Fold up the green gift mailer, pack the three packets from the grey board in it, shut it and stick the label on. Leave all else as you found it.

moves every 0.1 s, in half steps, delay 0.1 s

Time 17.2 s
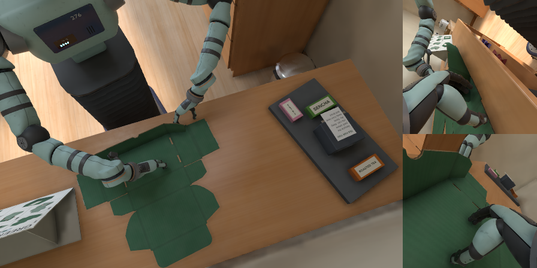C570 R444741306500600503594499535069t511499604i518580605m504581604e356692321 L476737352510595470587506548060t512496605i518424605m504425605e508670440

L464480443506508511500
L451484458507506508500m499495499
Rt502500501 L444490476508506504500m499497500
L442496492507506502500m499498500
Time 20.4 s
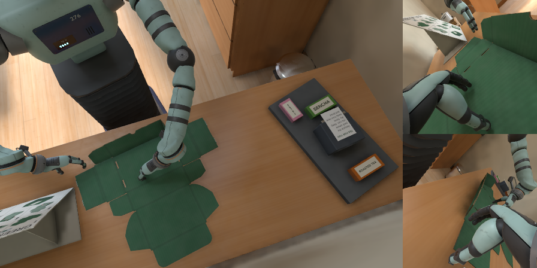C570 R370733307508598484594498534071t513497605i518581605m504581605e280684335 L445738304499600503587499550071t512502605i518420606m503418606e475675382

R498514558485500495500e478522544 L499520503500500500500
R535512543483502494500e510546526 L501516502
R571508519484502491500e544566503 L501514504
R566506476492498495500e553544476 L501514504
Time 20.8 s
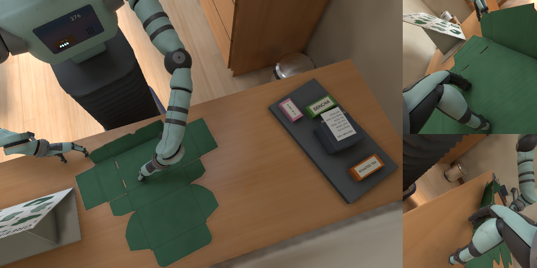C570 R371737318513595473594497534071t513497605i518581605m504581605e277690344 L444740304499600503586500550071t512502605i518420606m503419605e473677381

R544502439503494497500e547510455 Lm501500501
R541492432509492497500e548498446
R550484445511492496500
R562480467512490498500m498500501
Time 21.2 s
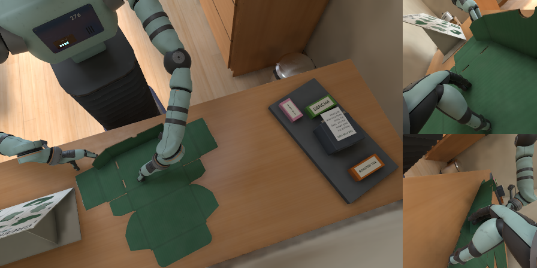C570 R383737309517595473593494537071t513497605i518581605m505581605e288695336 L444741303498600502586501551071t513503605i518420606m503419604e473677381

R572480488512490498500 Lt500499500m500499502
R570482511511492500500m498500500 Lt500498499
R562486529510494503500
R549494542506494504500 Lt499498500m500499503
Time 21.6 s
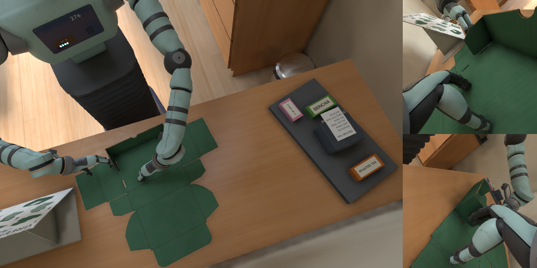C570 R398734306520597484590489543070t513497605i518581605m503580606e302696327 L444741303498600502586501551071t513503604i518420606m504420604e473677381

R539504548503494503500m501501500 Lt499498500
R526510548503494501500
R518510538500496500500 L501512504t500500501
R522498501i500502500 L501502504m499499502
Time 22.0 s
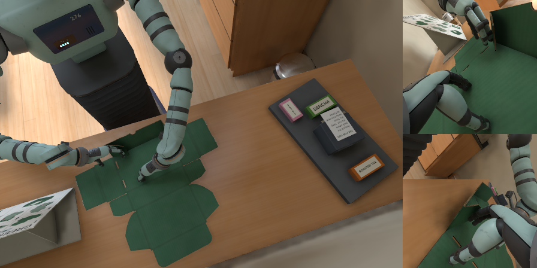C570 R406735316518598488588490547070t513497605i517580606m503581605e309698325 L444741303497600501586502550070t513501604i518420606m504419605e473677381

R532482459 L503488503t500501500
R540472430e555482469 L512464498
R543468425e562480471 L521442494m500500499
R526474454i500499500 L517456500
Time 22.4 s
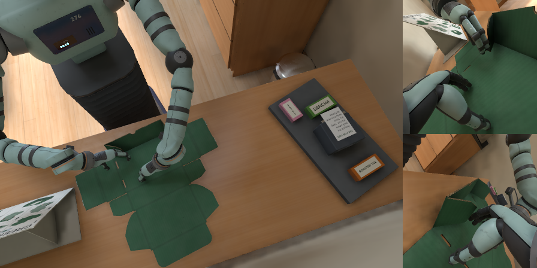C570 R413732309518598488588490547071t513497605i517582606m503581606e317697321 L445737303499600503586500550071t513502605i518420606m503418607e475675381

L506480504
R499496503 Lm500500499
R499498503500500500500
hold
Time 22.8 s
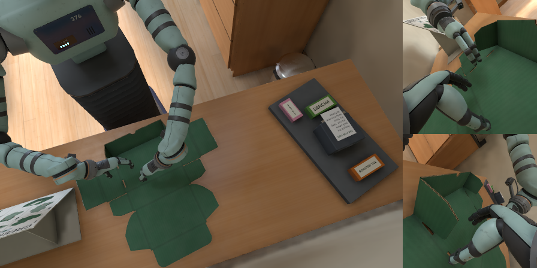C570 R417729303518598488588490547071t513497605i517581606m503581606e322695319 L447732302499600503586499550071t513502604i518420606m503419606e476672381

hold
hold
hold
L500496506
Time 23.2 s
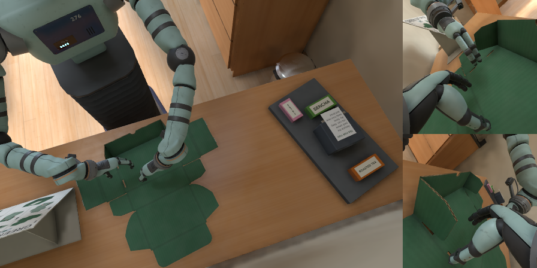C570 R417730303518598488587490547071t513497605i517581606m503581606e322695319 L447732302499600503586499550071t513502604i518420606m503419605e476672381

L503496508
hold
L499496504
hold
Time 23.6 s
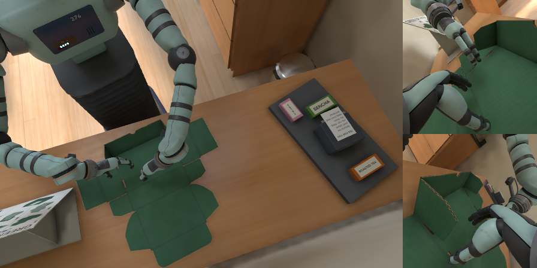C570 R417730303518598488587490547071t513497605i517581606m503581606e322695319 L448732303499600503586499550071t513502604i518420606m503419605e477672382

hold
R508494482504520501500t500501500i500498500m500497500 L522492509501480502500t500495500i500502500m500503500
R517492460509540501500t500507500i500493500m500492500 L545488513501462502500t500490500i500508500m500509500
R520492455510548503500t500510500i500490500m500488500 L555486516501456502500t500487500i500511500m500512500e551478535
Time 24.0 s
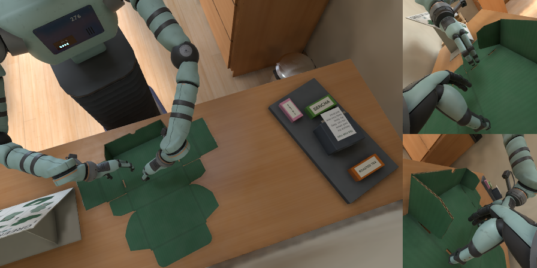C570 R418729299516598489592489538069t513498605i517579606m503580606e322695319 L451731304498600504581499559067t513500604i518421606m503420605e479671383

R520490456510548503500i500490500m500488500 L555486516503454501500t500487500i500511500m500512500
R514492457509548501500t500508500i500490500m500488500 L554486514503454501500t500488500i500510500m500512500
R506494457509550501500t500508500i500489500m500488500 L552488513501454502500t500489500i500511500m500512500
R496494459509550501500t500508500i500489500m500494500 L552490513501456502500t500499500i500502500m500501500
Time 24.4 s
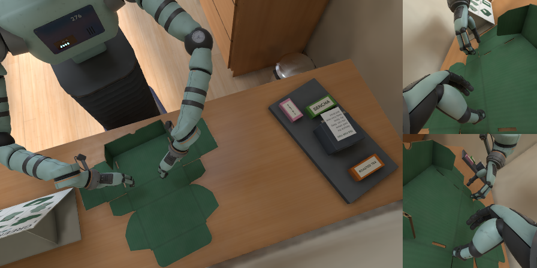C570 R421728289511599492599490502045t513508605i517567606m503565606e326693318 L463729306496600504556499583039t513485604i518434606m503435605e490666391

R488496462509548501500t500508499i500494499m500495499 L554494514501456502500t501489498i500508498m500504499
R481500465510548503500t500502499m500499499 L554498512501454502500t500499500i500504500m500503500
R472502465510548503500t500506499i500493499m500495499 L552500513503454501500t500497500
R464502466509548501500t500501500i500499500m500499500 L554500512503456501500t500494499i500505499m500503499e509470507
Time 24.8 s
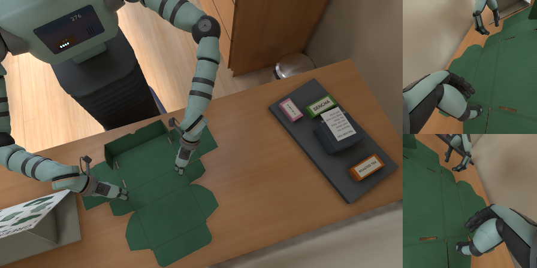C570 R419729281506600497593493465030t513516604i517559605m504559605e326693317 L475729309493600503524499597026t513479604i518441605m503440605e496660398

R462504467509548501500t500504500 L553502510503456501500t500500501i500501500m500501500
R462504467511548500500t500506499i500498500m500499500 L551504511502454499500
R463504469511546502500t501515497i500491498m500495499 L553504510500454500500
R463504469510548503500t500501500i500499500m500500501 L553504510501454502500
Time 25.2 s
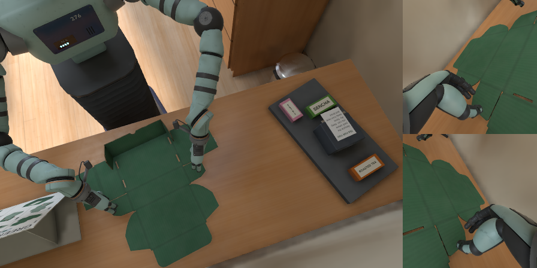C570 R410730273506600503574498433023t513521604i517556605m504557605e324694318 L486730311492600502490498599024t513478605i518443605m503442605e498654400

R464506471510546503500i500504501m500502501 L549508512503456501500
R473520480507532502500 L535522508502468499500
R485532488503518501500 L519532506500484500500
R492522496500508500500 L506522504500494500500
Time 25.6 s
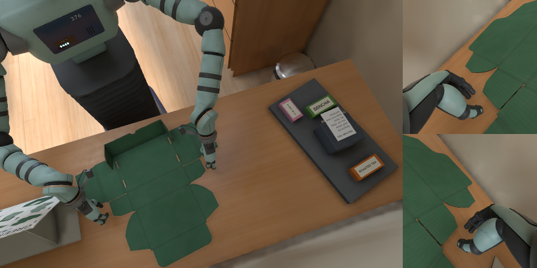C570 R404734267505600508553504415023t513521604i517557606m503558606e323694319 L496734313491600500464496593025t513479605i518442605m503442605e498654400

R496506499 L499506503
R499498503
R499496503500500500500
hold
hold
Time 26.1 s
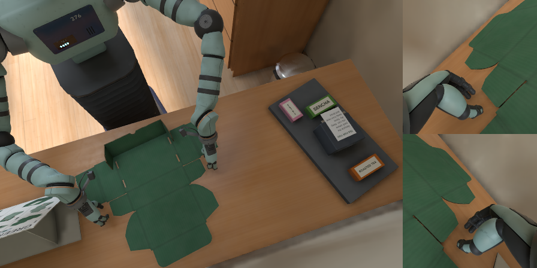C570 R403736267505600508551504414024t513521604i517558606m503558606e324696320 L496736313491600500462496593025t513479605i518442605m503442605e498656400

hold
L498498501
hold
L499496503
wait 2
R501508504498502501500 L496508501499498498500
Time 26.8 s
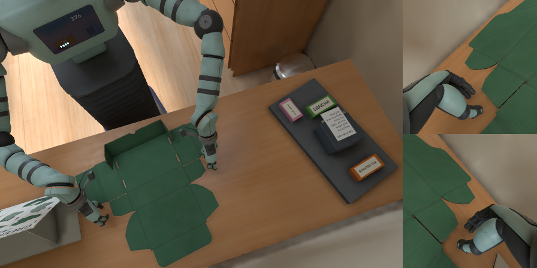C570 R403736267505600508551504414024t513521604i517558606m503558606e324696319 L496736313491600500462496593025t513479605i518442605m503442605e498656400

R504520505497502503500 L493520498
R507522506 L493520498501500497500
R507516506 L491514499
R507506506 L489506498
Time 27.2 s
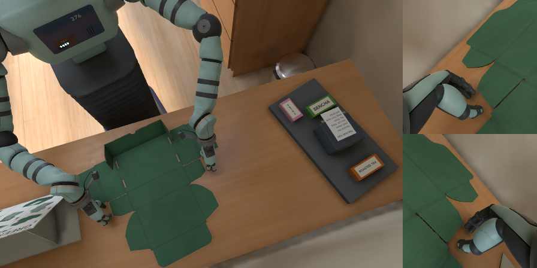C570 R405741267504600506550504413024t513521604i517558606m503558606e325697320 L495740312492600501462496592025t513479605i518442605m503442605e497659398

R510500509499500498500 L486500497497500499500
R507496508494502489500 L490496502485498501500
R503492509487502481500 L496492508477496502500
R511492517490502484500i501501500m500501500 L506492515484498502500
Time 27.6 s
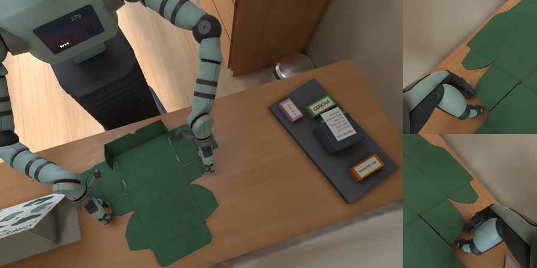C570 R406741268509600503549498413024t513521604i517557606m503558605e325699322 L494741311492600494461503592025t513479605i517443605m503442605e497661399

R520494527 L515494524492500503500i501499500
R526496529 L519496527
R526496529i502500500 L520496527e512490515
R526496531 L520496527i502499500
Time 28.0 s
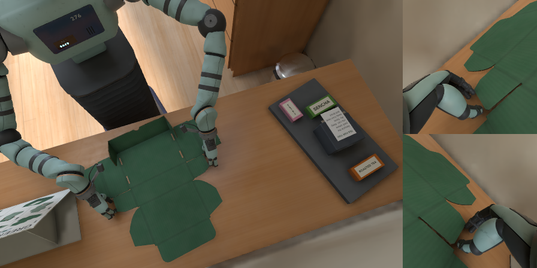C570 R410740273514599500548493412025t513521604i517558605m503558605e324702324 L497740316492599488460507591025t513479605i517443605m503442605e501662406

R526494529499500496500 L519496527498500501500
R522490526493504488500 L513494523486496503500
R515490524487508477500 L503490520474492505500
R510490522483514472500i502501500 L495490515470486505500
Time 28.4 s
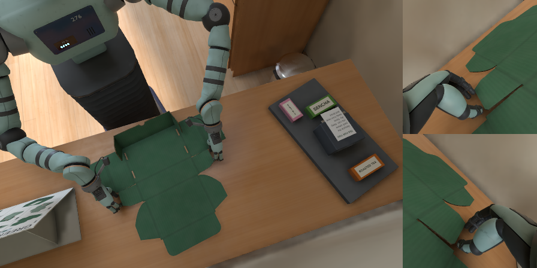C570 R414740278519598496545488411025t513521604i517557605m503558605e326705327 L502740321491598482457513590025t513479605i518443605m503442605e504662413

R509488518486520473500 L489490506470480505500i502498501
R509490514491522480500 L488490502477476506500
R510490509495522487500 L487490498487478505500
R508486504502518493500 L492486495496482506500t501500499i501500500
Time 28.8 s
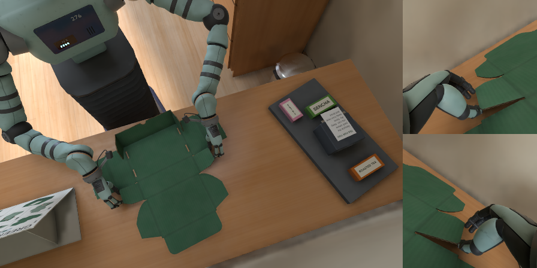C570 R415738280533593483527473408025t511521604i518559605m503558605e325713335 L501738322493593463443527578025t511479605i518441606m503442605e504675424

R508482499508514499500 L493480492503486508500
R513476502514504503500t503499501i501499500 L488476490511496507500t503502500i500501500
R519472506515496505500t504499501i500499500 L483472487514504508500t504502500i499501500
R515480507t505499501i499499500 L485478493510504505500t505502501
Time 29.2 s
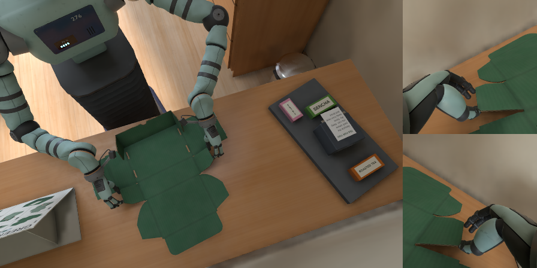C570 R417734280531594487521480404025t510521604i519559605m503558605e330714337 L500734320491594466437521575024t510478604i519441606m503442605e504674422

R508494505504498501500t506499501 Lt506502501
hold
Rt504499500 L498496501
hold
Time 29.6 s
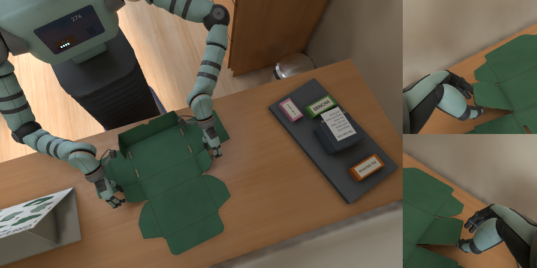C570 R419733281531595490522483404025t514520605i518558605m503558605e333713336 L498733320489595470437517576026t514480605i518442606m503442605e504671420

hold
Rt501500500 Lt500499500
L497496499
Li500501499
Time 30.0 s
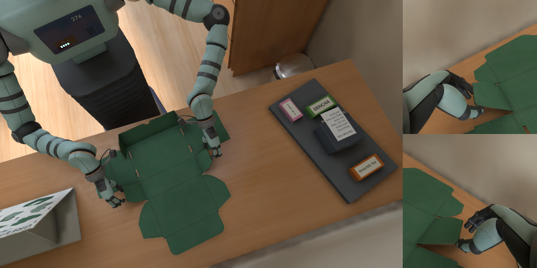C570 R419733281531595490522483404025t515520605i518558605m503558605e333713336 L498732320489595469437518576026t515480605i518442606m503442605e504671420

Rt500501500 Lt499499499
hold
Rt499500500 Lt499499500
R515488505505498502500 L493490492503504503500i500499500
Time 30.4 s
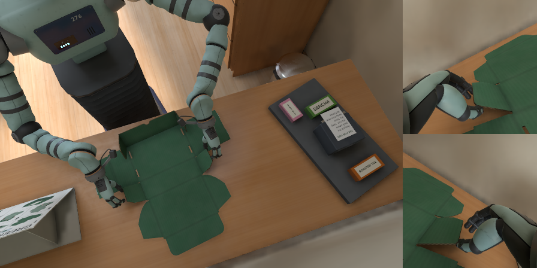C570 R419733281531595490522483404025t514521605i518558605m503558605e333713336 L498732319489595470437518576025t514480604i518442605m503442605e504671420

R545476513514494503500 L485478476512512509500t500496500i500502500m500502500
R565472521520492503500 L469472467516516513500i500501500m500501500e490452448
R571478525523492500500 L448474464515514518500i500502500e483460442
R565488527519494493500 L439486467509508520500t500502500i500499500m500499500e480484452
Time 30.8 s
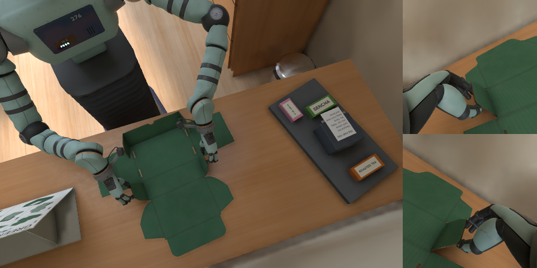C570 R430729284529596503527494404025t513521605i518558605m503558605e342711334 L493728314480596478443507582021t512477604i518443605m503443605e503665413

R559502527510496488500 L437502472500504517500t500504500
R552516526505498485500t500500499i499500500 L441516479492500514500
R543530525505500483500 L451530484491500512500t501503500
R535538519504500488500e508502505 L463538486493500511500
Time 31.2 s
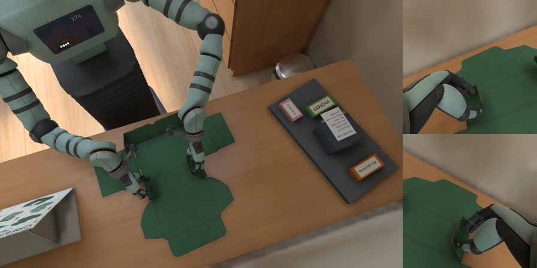C570 R443731290537592511529500404024t513521604i518558605m503558605e352709335 L480731308468592479445500584025t512479604i518442605m503442605e500666406

R524540513e508496497 L471540489t501501501
R507512506498498501500t501499501e504494494 L487514498499500498500
R488464502498496505500t500499501i501500500e498492488 L503464509504504492500t500499500
R468430499497496510500e491488482 L519430523505506492500
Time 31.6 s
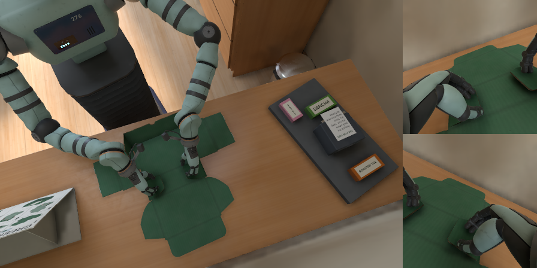C570 R447736292539591512530500405025t513521604i517558605m503558605e353709335 L476736306466591478446500584026t513481605i518442605m503442605e497672404

R452420498496494512500 L532420535507506489500
R437428497496494512500 L544428546507506489500
R420446497496494512500t500501500 L552446555507506491500
R409466495497492514500 L559464563509508488500
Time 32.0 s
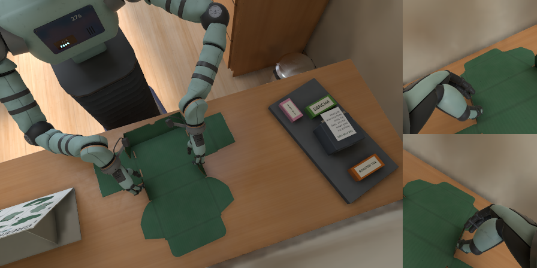C570 R435721292531594511534500406025t513520605i518558605m503558605e349707332 L484721314472594483449500586025t513480604i518442605m503442605e503660410

R404486495498492513500 L563486568509508488500e522464554
R402504495498494513500 L563504568509506490500
R403518497497494514500 L563516566507506491500
R405528496497494514500 L563526566507506489500
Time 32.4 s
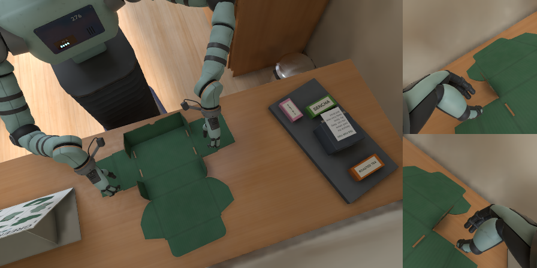C570 R415720290521597510539501408025t513521605i518558605m503558605e335709331 L498719329479597490454499589025t513480604i518442605m503442605e508652422

R409532495497494514500 L562534565507506489500
R411536494497494514500 L561536563509506488500
R412540494498494513500 L561538561509506488500
R426542495498494511500 L549540552505506492500
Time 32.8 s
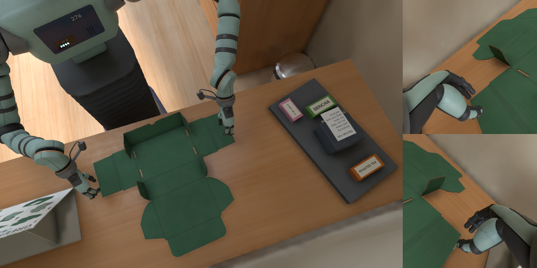C570 R395728288511599508543502410024t513521605i518558605m503558605e318711334 L512727344487599496458498591025t513480604i518442605m503442605e510652433

R448544498498496507500 L535544536504504494500
R470534500499498504500 L518534519
R487516500 L505516507501500497500
R497502499 L501500502
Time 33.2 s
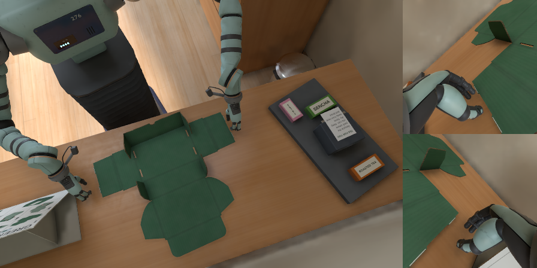C570 R385736288506600507545504411024t513521605i518558605m503558605e308711339 L519736350490599499460497592025t513480604i518442605m503442605e510655436

hold
hold
R511486507499504498500 L517488489500504500500
R521480511499506498500 L535484479500508500500
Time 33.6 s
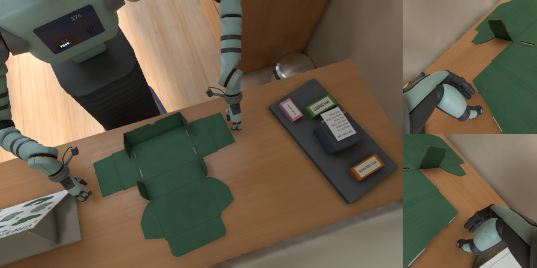C570 R385736288506600507545504411024t513521605i518558605m503558605e308711339 L520736350491600500461497592025t513480604i518442605m503442605e510655436

R519506510499504503500 L521506482501506497500e496506472
R511534507 L501532491501502496500e495516476
R506532504499500503500 L492530496
R505518507 L489518498
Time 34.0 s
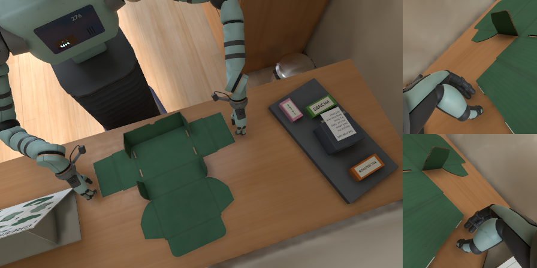C570 R389739289505600506542504410024t513521605i518558605m503558605e311713340 L524739347492600501464497593025t513480604i518442605m503442605e509656431

R509508507 L487508498
R511500507499500496500 L485500499497500499500
R507494506491504488500 L488496502487496500500
R500492506484508480500 L493492505475492503500
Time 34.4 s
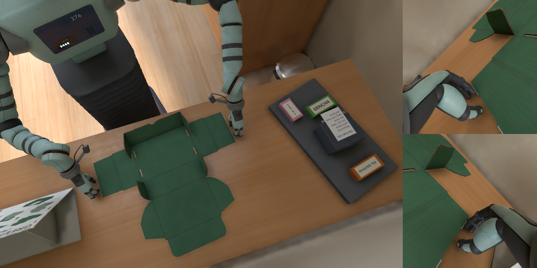C570 R391741290507600505542501409024t513521605i518558605m503558605e313714341 L522741346493600499463499593025t513480604i517442605m503443605e509658431

R497488510480512475500 L491488505470490505500i501500501
R498486511480514475500e478514540 L489488506468486505500
R502488510481518477500 L487488505470482505500
R506490511484522480500 L486488503474478503500i501500500
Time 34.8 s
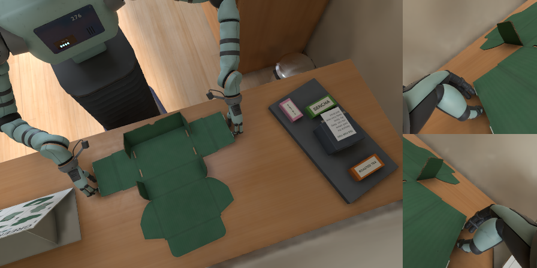C570 R391739291523597489531482407024t513521605i517558605m503558605e308717348 L521739347492597477454517587025t513480604i517442606m503442605e509664441

R508490510487526483500 L487490500480474503500
R507488508491526486500 L489490500484474504500
R504484505497518492500 L492484501492482503500
R501476504503508497500t504498500 L494474500499492504500t504500501i501501500
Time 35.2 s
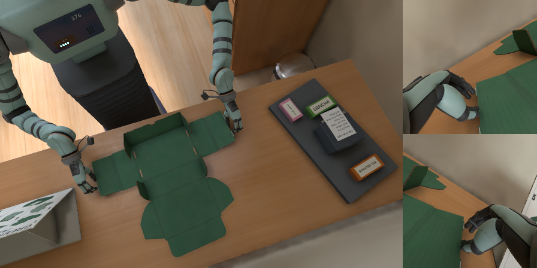C570 R392737292530593477511473404024t509522604i518559605m503558605e312722358 L519737347496593463439527575024t509479604i518442605m503442605e505677450

R506464504511498500500 L488460496507502506500t505501501
R513456506515492501500t505498500 L483452494510508509500t506501501
R511468507511492500500t506497501 L485468495507508508500t506502501i499500500
R506486504 L491486499503504503500t506502501
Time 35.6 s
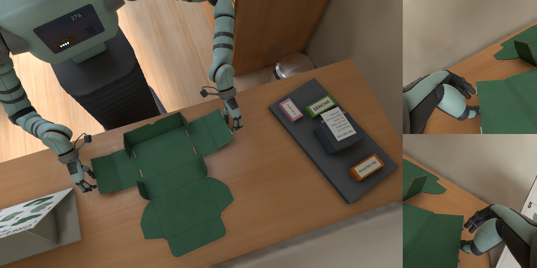C570 R394730293530594485513480403024t510522604i518558605m503558605e317723357 L518730346491594468439520577024t510478604i518442606m503442605e507671449

Rt506497501 Lt506502500
Lt506502500
R504492505t506498501i499500500e503498490 L493492498501500502500t506503500
R517468513509494501500 L476466492507506506500
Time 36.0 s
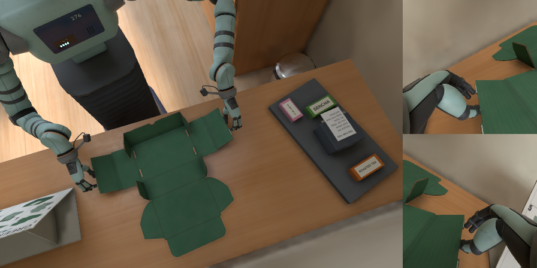C570 R394729293530594486514481403024t512521604i518558605m503558605e318723356 L517729346490594469440519577023t512478604i517442606m503442605e508669448

R535442521520490501500t506497501 L455440487515512512500t505504501
R552434530525488504500 L438434482520514514500
R562440537524486506500e600484465 L429440479522514513500
R571452536516488503500i501500500e567472450 L423452477514510508500
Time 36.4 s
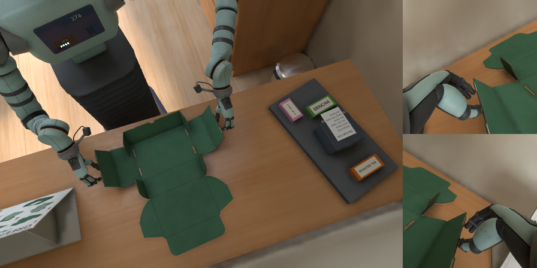C570 R402718299528596501522495402025t515520605i517558605m503558605e331723352 L507718343480596481445505584025t515480605i517442606m503442605e509660444

R574466535t501498500e547470453 L419466472506506504500t501502500
R571476531501498497500e539472460 L421476471501502502500
R569480530501498496500t500499499e538476469 L426480472497500503500t500501500
R568490528501500491500t499500499e528478473 L428490473495500508500
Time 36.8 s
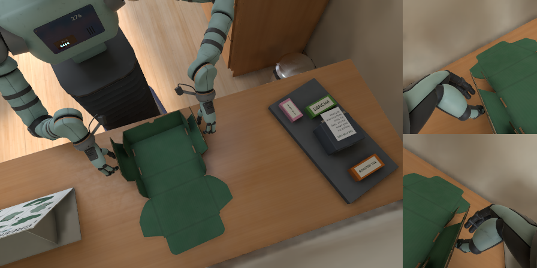C570 R419712306527596507526500403027t516519605i518558605m503558605e343717343 L491712337476596486448500586027t515481605i517442606m503442605e509658436

R563496526502498489500e519480476 L433494475493500511500t499499500
R543490512499484492500t499501500e505478473 L458478485t499499500
R520478497495472498500e491476465 L483458495498502501500t499499500
R509472488493466498500t499502500 L491450503501510497500t499499500
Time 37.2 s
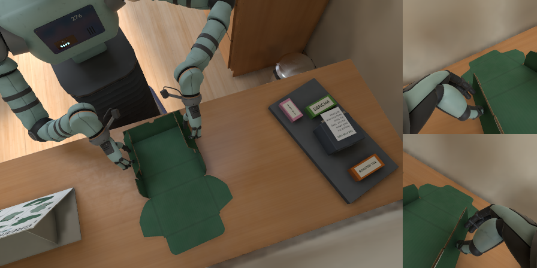C570 R431710310532594509533498406027t514519604i518558605m503558605e348712338 L480708332471594483449500586026t514481605i517442606m503442605e508661429

R507474485492464501500 L485454506502516493500
R509476484492464501500t499501500 L477466502501520491500t500499500
R508480482492466501500 L472480500501520491500t500499500
R508488480492466501500i499500500 L466494493501520491500
